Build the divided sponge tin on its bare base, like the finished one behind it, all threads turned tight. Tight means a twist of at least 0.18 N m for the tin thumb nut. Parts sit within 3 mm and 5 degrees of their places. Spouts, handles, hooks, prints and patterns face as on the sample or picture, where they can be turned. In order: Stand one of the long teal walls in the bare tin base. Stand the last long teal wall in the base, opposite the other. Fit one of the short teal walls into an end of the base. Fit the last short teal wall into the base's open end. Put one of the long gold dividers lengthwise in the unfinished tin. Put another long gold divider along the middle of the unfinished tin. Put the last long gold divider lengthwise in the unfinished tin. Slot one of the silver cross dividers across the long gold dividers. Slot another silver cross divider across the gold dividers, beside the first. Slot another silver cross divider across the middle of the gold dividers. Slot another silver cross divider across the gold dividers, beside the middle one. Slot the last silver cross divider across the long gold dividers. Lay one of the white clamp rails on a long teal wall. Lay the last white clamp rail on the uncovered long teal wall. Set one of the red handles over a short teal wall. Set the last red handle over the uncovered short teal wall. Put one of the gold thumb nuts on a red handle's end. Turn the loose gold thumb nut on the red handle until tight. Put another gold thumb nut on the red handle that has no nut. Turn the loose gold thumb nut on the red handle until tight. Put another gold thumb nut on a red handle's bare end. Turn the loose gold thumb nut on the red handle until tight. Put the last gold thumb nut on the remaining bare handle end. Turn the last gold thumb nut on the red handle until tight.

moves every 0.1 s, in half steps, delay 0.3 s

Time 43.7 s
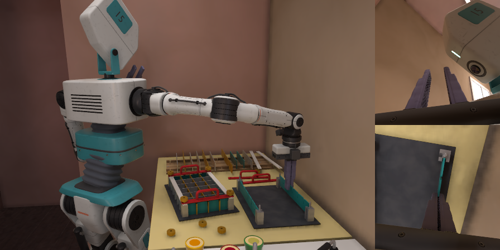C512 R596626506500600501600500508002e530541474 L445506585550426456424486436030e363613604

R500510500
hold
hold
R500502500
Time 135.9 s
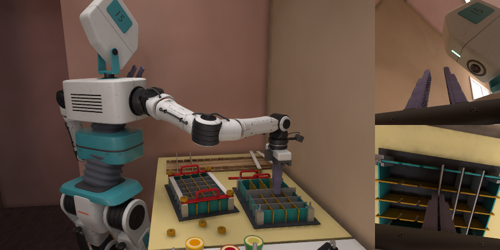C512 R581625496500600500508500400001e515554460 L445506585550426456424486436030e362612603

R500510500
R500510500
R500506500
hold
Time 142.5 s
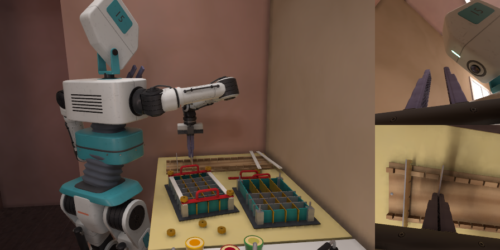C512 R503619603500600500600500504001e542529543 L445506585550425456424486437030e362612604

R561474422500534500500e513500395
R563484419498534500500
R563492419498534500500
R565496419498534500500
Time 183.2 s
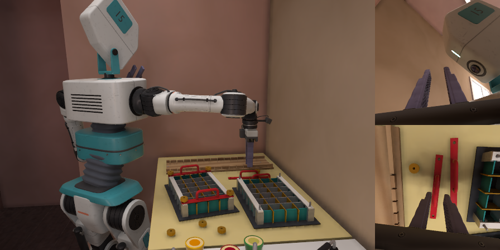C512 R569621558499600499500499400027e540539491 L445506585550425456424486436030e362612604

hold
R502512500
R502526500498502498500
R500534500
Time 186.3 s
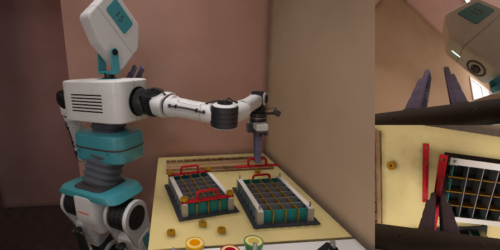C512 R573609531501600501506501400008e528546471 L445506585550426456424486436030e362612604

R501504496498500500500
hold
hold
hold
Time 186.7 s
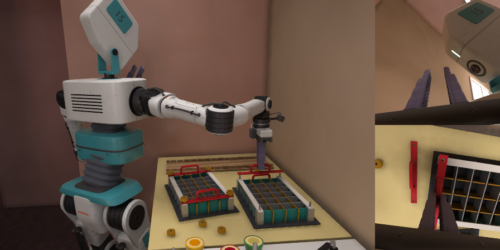C512 R574612527501600500507500400008e526547469 L445506585550426456424486436030e362612604

R500500502
R498504502502498500500
R498506502
R500508500
R500508500
R500508500
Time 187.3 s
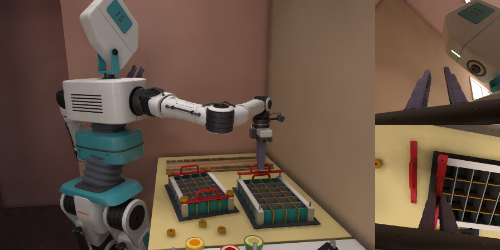C512 R574612527501600501508500400008e525547468 L445506585550426456424486437030e362612604

R500508500
R500508500
R500508500
R500508500
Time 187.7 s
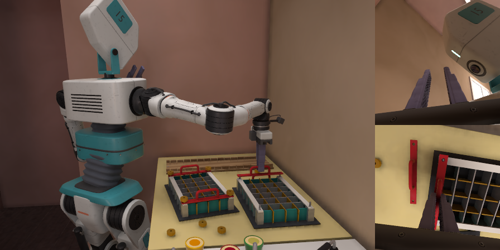C512 R574614527501600501508501400008e525547468 L445506585550426456424486437030e362612604

R500508500
R500506500
R500504500
hold
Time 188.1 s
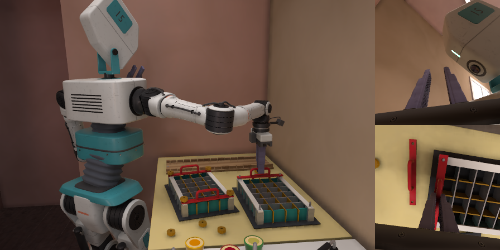C512 R574617527501600501508500400008e526547468 L445506585550426456424486436030e362612604

hold
R500502500500500500520
hold
hold
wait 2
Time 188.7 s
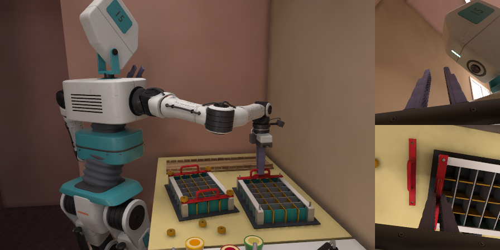C512 R574617527501600501508501400008e526547469 L445506585550425456424486436030e362612604

hold
R500496500
R500480500
R501462504
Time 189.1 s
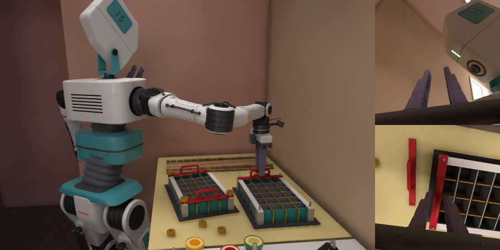C512 R574617527501600501508501400028e526547469 L445506585550425456424486436030e362612604

R507450524500498500500
R515452548498496500500
R522476572498496502500
R528508585500494502500
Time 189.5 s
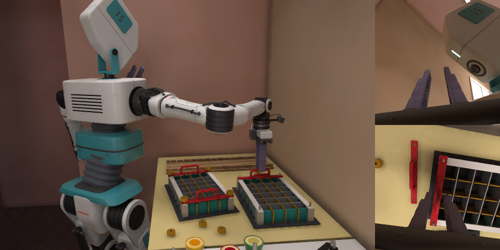C512 R575609530501600501509501400028e527546470 L445506585550426456424486436030e362612604

R523544570500494500500
R514568542500494500500
R507564518
R501548504502496498500
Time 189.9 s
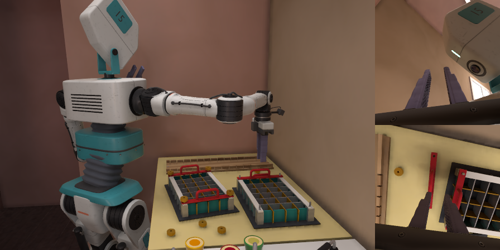C512 R579611545500600499513500401028e537540483 L445506585550425456424486436030e362612604

R500526500
hold
R500502500500500500500
hold
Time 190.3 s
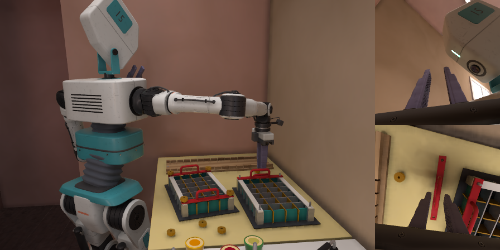C512 R580622547500600500515500401028e538540486 L445506585550426456424486436030e362612604

hold
R498512498
R498524498
R500534500
R500536500
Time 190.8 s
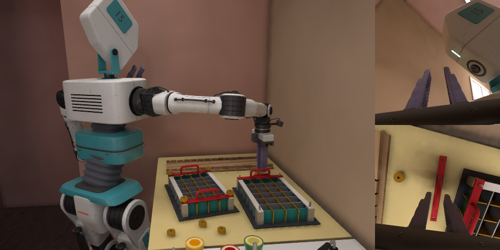C512 R580623547500600500516500401028e538540487 L445506585550426456424486436030e362612604

R500528500
R500516500
R500508500
hold
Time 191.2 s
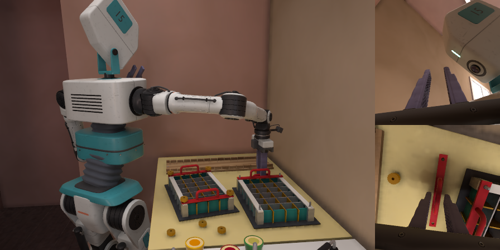C512 R580630547500600500516500401028e539540488 L445506585550426456424486436030e362612604

hold
R500500500500500500472
hold
hold
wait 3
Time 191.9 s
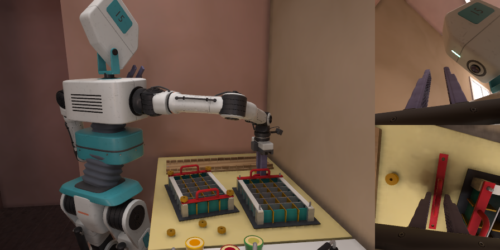C512 R580631547500600500515500401028e539540488 L445506585550426456424486436030e362612604

hold
hold
R500480500
R500456500
R500432498500502500500
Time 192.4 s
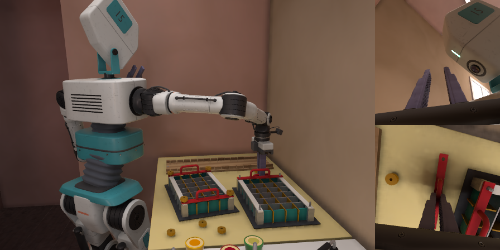C512 R580631547500600500515500401008e539540488 L445506585550425456424486437030e362612604

R500416492
R500406478500502500500
R499410463500502500500e482510470
R497436436e473522460
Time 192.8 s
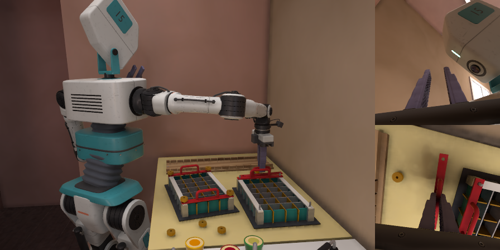C512 R580617546500600500515500401008e537540485 L445506585550425456424486437030e363612604

R497466414500502502500e465528450
R498488400500504502500e456532444
R497498395
R496500397498502500500
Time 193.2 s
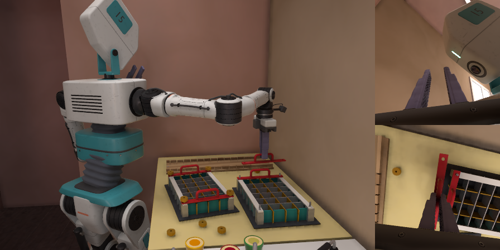C512 R580603533500600500513500401008e532544475 L445506585550425456424486437030e363612604

R498500398
R498500398498502500500
R497500395e451490458
R497500395500502500500e453478460
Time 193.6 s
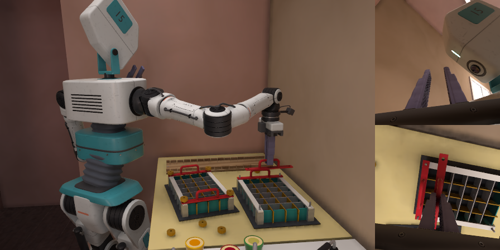C512 R579603510500600500512500401008e521549464 L445506585550426456424486437030e363612604

R498502398e459490469
R498506400498502500500e464502476
R498510400498504500500e464500478
R499516406e471504484
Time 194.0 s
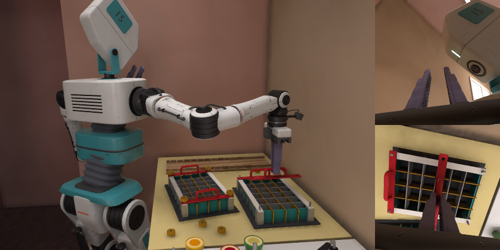C512 R578603488500600501510501401008e511548456 L445506585550425456424486437030e363612604

R499524416
R499532445498502500500
R498530471
R500518492
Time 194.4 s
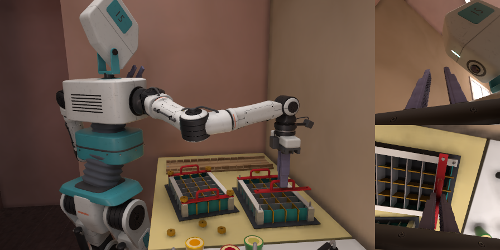C512 R578607467500600500509500400008e505548453 L445506585550426456424486437030e363612604

hold
hold
R500498500
hold
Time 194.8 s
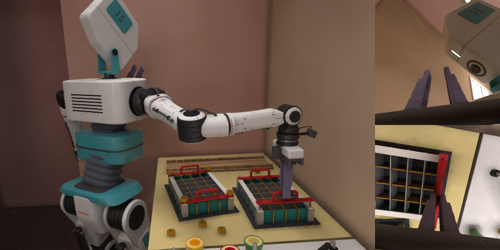C512 R578612463500600500508500400008e504549452 L445506585550426456424486436030e363612604

R500500500
R502504502502500500500
R502506502
R502506500
R500506500
R500508500
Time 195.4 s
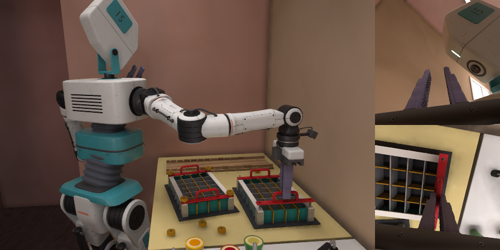C512 R578613463500600500508500400008e504549452 L445506585550426456424486436030e363612604

R498510500
R500508500
R500506500
R500508500
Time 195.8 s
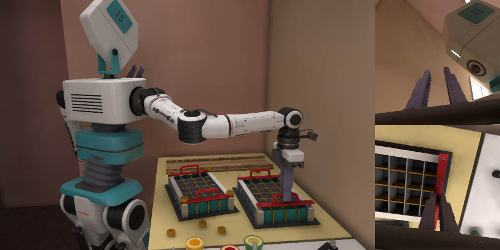C512 R578615463500600500508500400008e504550452 L445506585550426456424486437030e363612604

R500508500
R500508500
hold
hold
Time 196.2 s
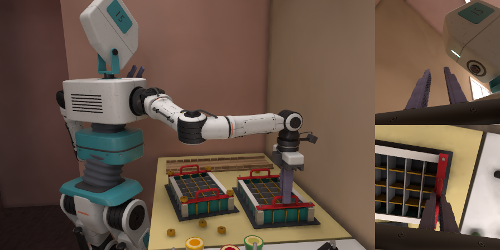C512 R578617463500600500508500400008e504550452 L445506585550426456424486436030e363612604

R500500500500500500520
hold
hold
hold
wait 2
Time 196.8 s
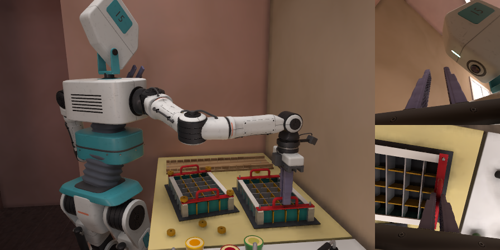C512 R578617463500600500508500400008e504550452 L445506585550426456424486436030e363612604

R500498500
R500482500e498502500
R499462504e500498500
R495448524500494500500
R490444547500488500500
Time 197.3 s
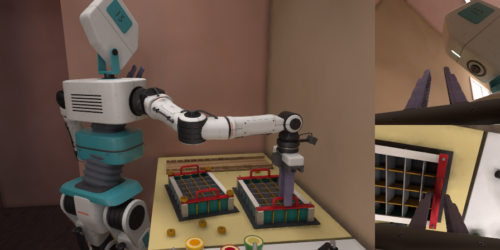C512 R578617463500600500508500400028e504550452 L445506585550426456424486437030e363612604

R487458573500484500500
R485476593500482500500
R484486601500482502500e522484511
R483492603500482502500e528482514
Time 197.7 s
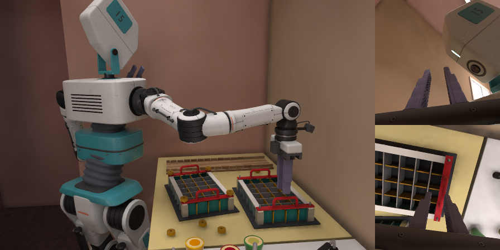C512 R577606470501600501514500401028e504548452 L445506585550425456424486437030e363612604

R483496603502482500500
R481498602502482500500
R481500602502482500500
R483500603500482500500e543498531
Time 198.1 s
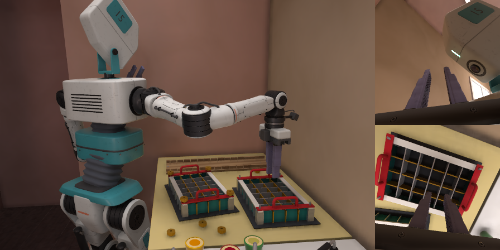C512 R573603493500600500527500404028e510545455 L445506585550425456424486437030e363612604

R486500601500482500500e547500538
R485502603502482500500
R483504603502482502500
R482504600502482502500
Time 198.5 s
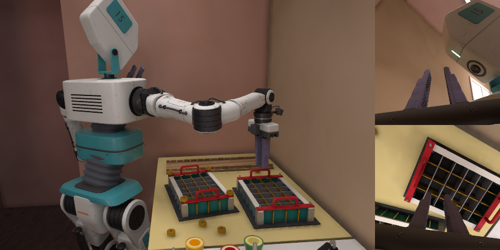C512 R570603515501600500540499408028e519544462 L445506585550425456424486437030e363612604

R483506594500482500500
R487510585500482498500
R489514565502482500500
R494516542502482500500
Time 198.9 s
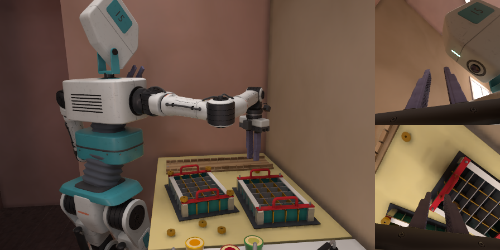C512 R566604537500600500552500415028e530541474 L445506585550425456424486436030e362612603

R498510520
R499504506
hold
hold
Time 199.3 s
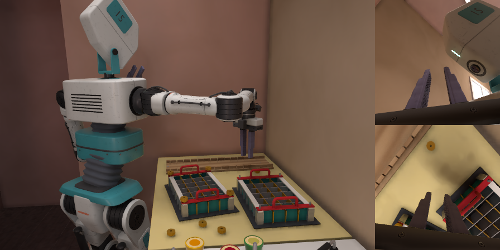C512 R564607550500600500563500423028e535539480 L445506585550425456424486436030e362612603

B500500499
B496500492
B489500480
B481501465
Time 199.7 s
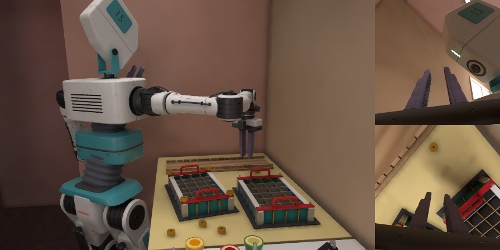C512 R564607550500600500563500422028e535539480 L445506585550426456424486437030e362612604

R499498494 B475501452
B469501441
R500500498 L500500498 B465502434
B463503429
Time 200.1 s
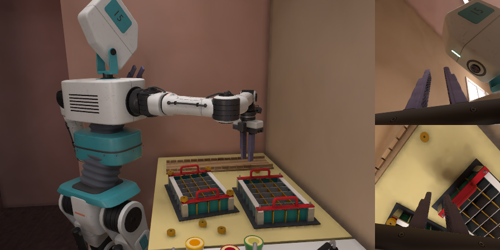C512 R561607533500600500557500418028e525539462 L446506578547426452419486443030e365612602

B462503428
B463502429
L500500500 B466502434
R500500500 B470502442
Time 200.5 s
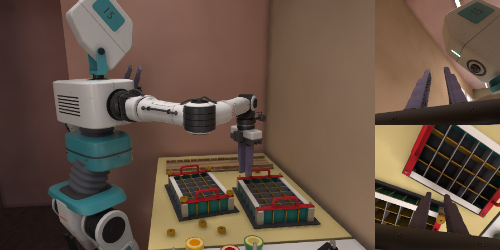C512 R548607489500600500539500408028e497540426 L444506556536425444409486460030e370612596

B475501453
B482501465
R502500502 B490501479
hold
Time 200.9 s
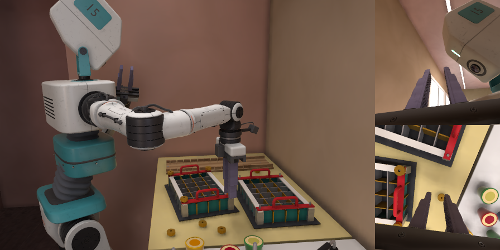C512 R528607451500600501521500402028e467540401 L438506537524425438403486478030e374612591

R503500505
L502500502
hold
hold
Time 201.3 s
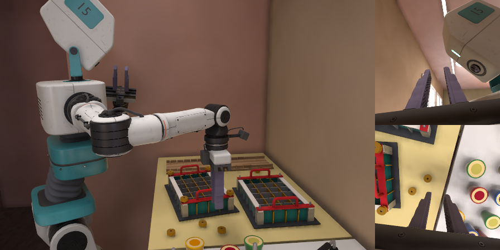C512 R521607442500600500515500401028e461539397 L436506533521425437402486483030e374612590

hold
hold
R505496513500486500511
R509492526500470500500
